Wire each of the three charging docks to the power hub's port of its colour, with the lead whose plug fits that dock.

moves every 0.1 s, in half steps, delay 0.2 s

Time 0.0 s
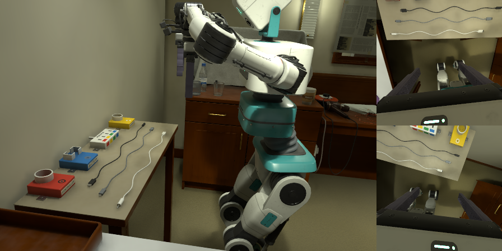C520 R494560587500600500503500600128e534504649 L503563510500600500503500600128e516515438

hold
L499500501
L496502504503502500500
L489506509507504504500
L481510515511506505500
L472512520514508508500
L464514526519510512500
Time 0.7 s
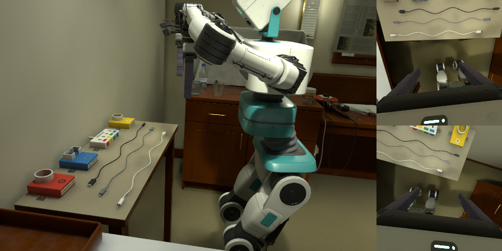C520 R494560587500600500503500600128e534504649 L501565512498600505506495600128e516517437

L457514531522514515500
L448514534524516518500
L440510534527518523500
L433508533528520529500
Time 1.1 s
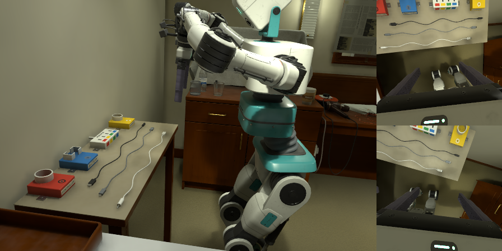C520 R494560587500600500503500600128e534504649 L493567517490598519515483597128e516523433

L424504530526522536500
L418496524525524543500
L416490519522524549500
L415484510520524555500
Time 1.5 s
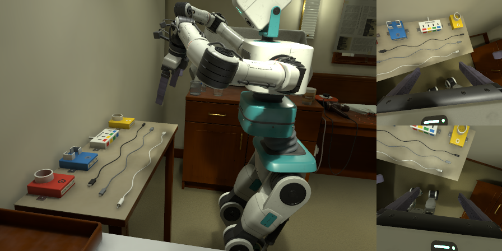C520 R494560587500600500503500600128e534504649 L477569524473587541537470588128e520533427

L417478500516524562500
L423470490509524569500
L433464483500524575500
L446462476495524581500e547540465
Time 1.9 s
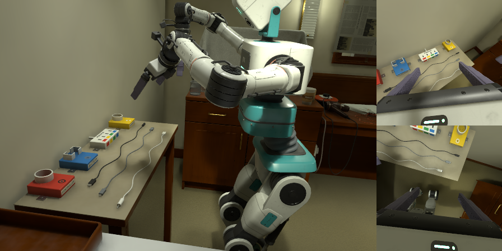C520 R494560587500600500503500600128e534504649 L458565525449563559564482575128e526542420

L463460470489524584500e552542466
L481460468482522585500e554532466
L497458475476518583500e548522473
L511456486473514577500
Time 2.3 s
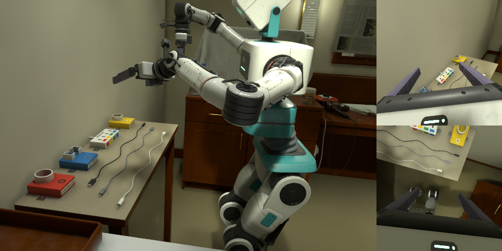C520 R494560587500600500503500600128e534505649 L448556520432529567573531561128e537549412

L521448492472514576500
L532424489469518587500
L552408486464522598500
L572424488456524601500
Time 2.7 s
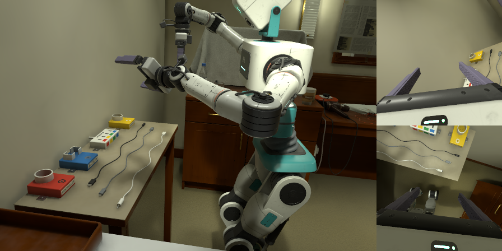C520 R494560587500600500503500600128e534504649 L451545516432501573544580540128e545552408

L586456497450526599500e542490482
L595492499445528592500e542494485
L596528498441530585500e542490485
L593558492437532578500
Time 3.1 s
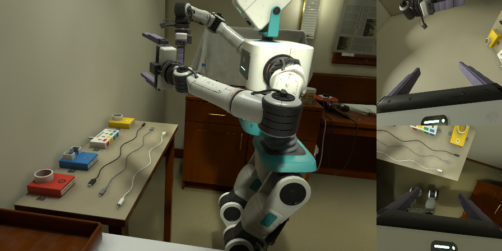C520 R494560587500600500503500600128e534504649 L468532514454485587476597504128e555549404

L586582480435534571500
L576598464432536562500
L564610448432534554500
L552612431433534544500
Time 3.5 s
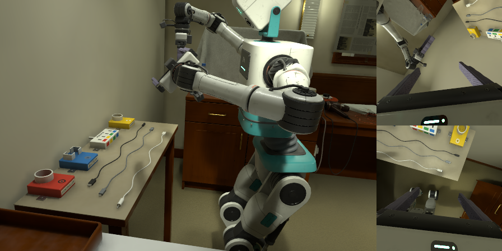C520 R494560587500600500503500600128e534504649 L488546511479512597425561476128e564544402

L546608417434534534500
L538598406437530528500
L532586397441528521500
L527572396444526515500
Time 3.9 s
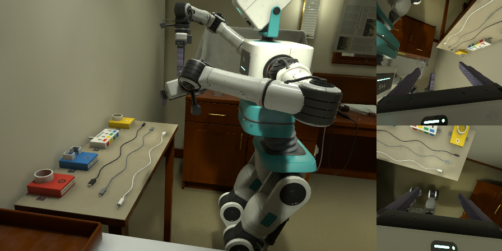C520 R494560587500600500503500600128e534504649 L499570495491554583405520477128e571539401

L523558398448522511500
Re501500501 L522544405455520507500e511484500
L519532413462516502500e507484501
L515524426466512501500e507488501
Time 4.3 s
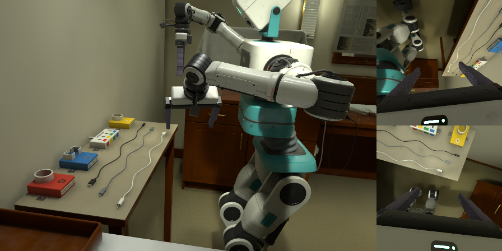C520 R494560587500600500503500600128e534504649 L506585472496583556400501492128e575536401

L511514439472510501500
L512510453479508499500
L506506467487504499500
L504502484493502499500
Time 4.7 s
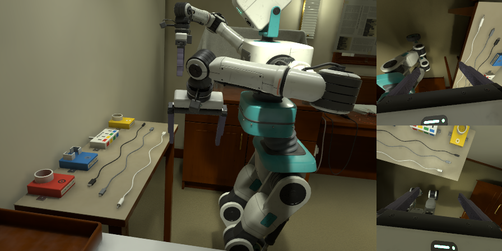C520 R494560587500600500503500600128e534504649 L509590456500594535400500501128e577533401

hold
L500500500
hold
hold
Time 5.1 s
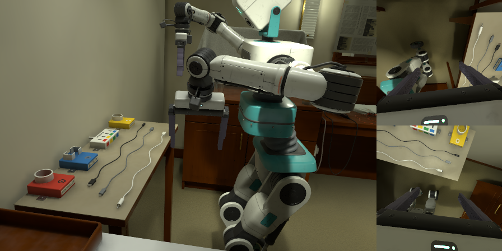C520 R494560587500600500503500600128e534504649 L510591453501595531400500503128e577533401

B500500501
B500500509
B500500521
B500500533
R500500497 L501500499 B500500544
B500500555
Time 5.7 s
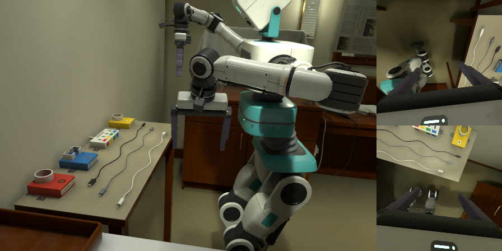C520 R492560583500600500499500600128e528504646 L513591449500595531400500498128e585533400

B500500563
L501500499 B500500569
B500500572
R499500499 B500500574
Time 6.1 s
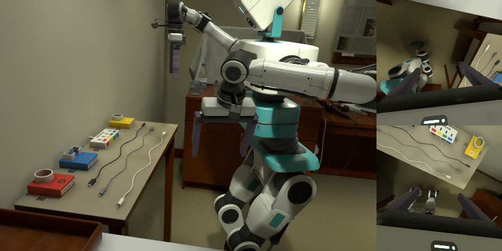C520 R485560564500600500481500598128e508504631 L530591437494595530402500481128e612533401

B500500573
R500500500 B500500570
B500500564
B500500557
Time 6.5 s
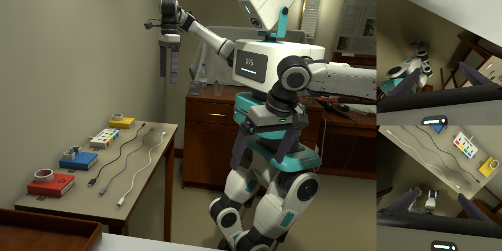C520 R482560539500600500459500591128e490504610 L555591425487595528409500459128e642533409

B500500548
B500500537
R500500503 L499500501 B500500525
B500500513
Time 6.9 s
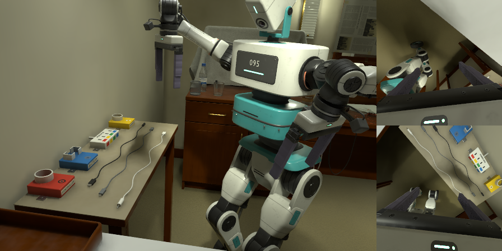C520 R483560521500600500444500583128e480504593 L575591421483595526417500444128e661533418

L497500500 B504500503
B514500499
B528500499
B541500500
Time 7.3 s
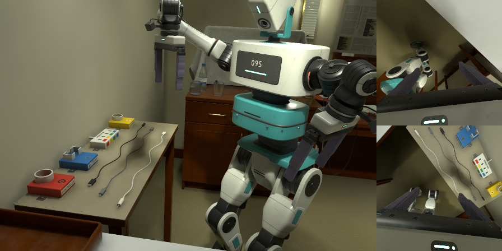C520 R483560517500600500442500581128e477504590 L577590420482595525419500441128e661533418

B550500500
B557500500
B560500500
B559500500
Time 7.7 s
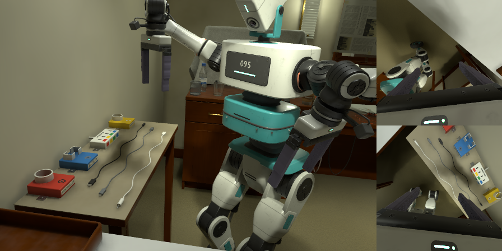C520 R468560506500600500442500581128e459504578 L562591408482595525419500442128e644533406

B555500500
B549500500
B539500500
L501500501 B527500500
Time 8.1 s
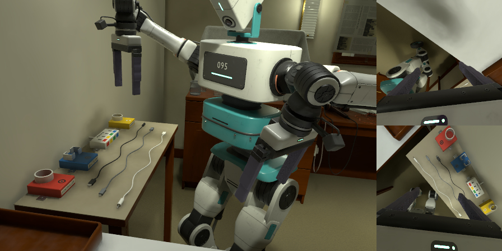C520 R446560490500600500442500581128e439504563 L540591393482595525419500442128e623534391

R503498503 B513500500
B502500497
B498500488
B499500477
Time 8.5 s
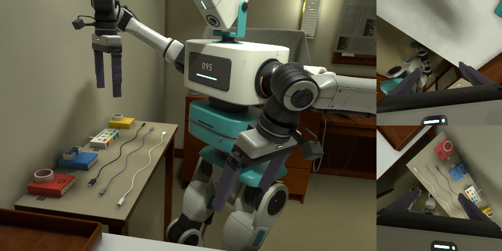C520 R438560484501600500442500581128e433504559 L532591387482595525419501442128e617534386

L497500500 B500500465
R499500501 B501500455
R500500503 B501500446
L499500501 B501500438
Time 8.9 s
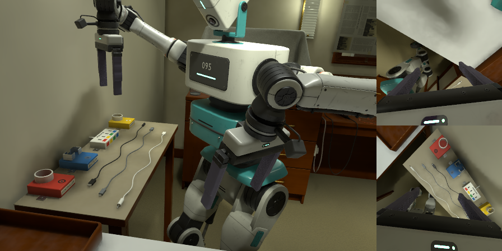C520 R437560496500600500451500587128e440504570 L520591390485595527413500450128e605534380

B500500432
B500500428
R501500501 B500500425
B500500424
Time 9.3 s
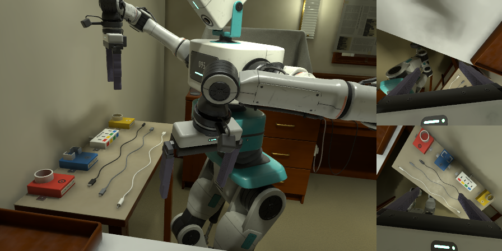C520 R437560516500600500467500594128e455504591 L500591396490595529406500467128e577534371

L497500500 B500500426
B500500429
L500500500 B500500434
B500500441
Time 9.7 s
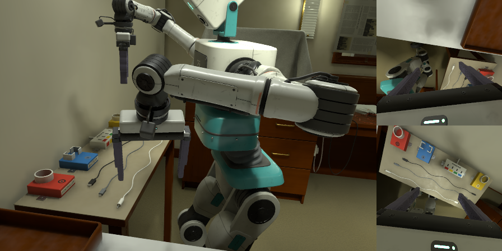C520 R443560541500600500490500599128e477505610 L476591410497595531401501489128e545534367

B500500449
L501500499 B500500458
B500500468
R499498499 B500500479
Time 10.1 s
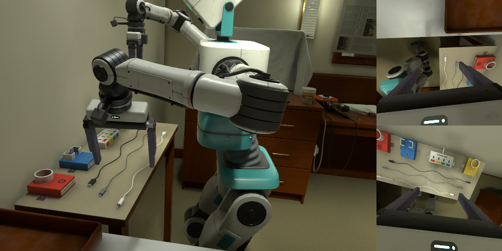C520 R451560559500600500507500600128e495505620 L460591424503595531400500507128e523534369

L501500499 B500500490
R500500497
hold
hold
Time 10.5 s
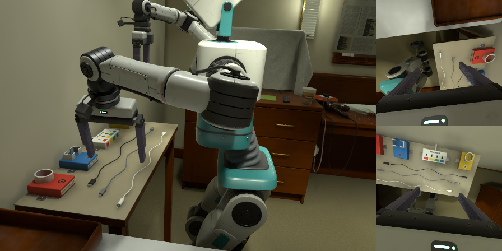C520 R454560564500600500513500599128e500504622 L456591429504595530401500512128e518534370

hold
R504504507500506500495
R507508515497512500483
R513514527494520500500
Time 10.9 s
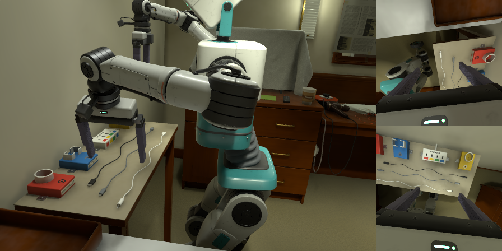C520 R454560564500600500513500599128e500505622 L456591429504595531401500512128e518533370

R521520536493528499470
R522522543493534499500
R522524543493536499487
R522524543493536499500
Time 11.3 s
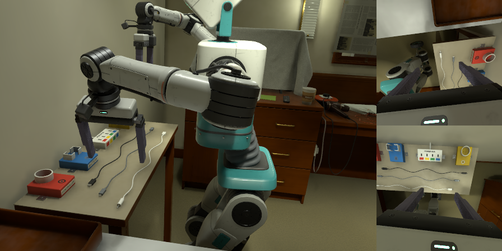C520 R457564570500600496531504595097e508510630 L456591429504595531401500512128e518533370

R524524545494536497487
R524524545494534497500
R524524545494534497488
R524524545494536497500e553530523
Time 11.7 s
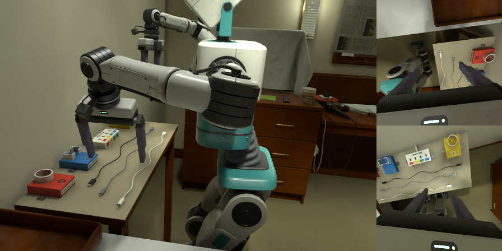C520 R462569580499600490556508582071e519517637 L456591429504595531401500512128e518533370

R524522545493536496488
R524522545493534496500
R524524545494534494489
R524524545493534493500
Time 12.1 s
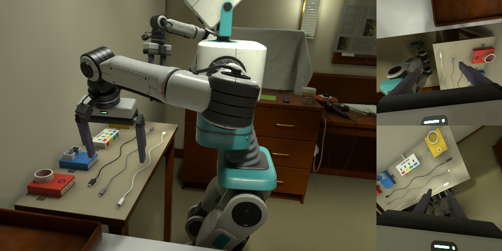C520 R467574590498599485576511564047e531525642 L456591429504595531401500512128e518533370

R524524545491536495494
R524524545494536494500
R524524545494534494500
R522524543493534493500
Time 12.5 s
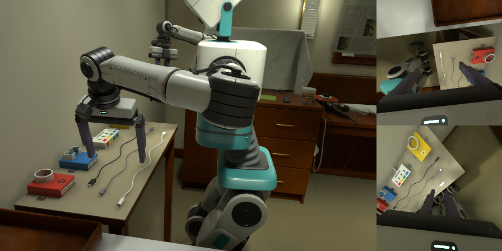C520 R473580600497598480591511540030e542535644 L456591429504595531401500512128e518533370

R522524546493534490500
R522522546493534490500
R522522543493534493500
R521522542493532493500
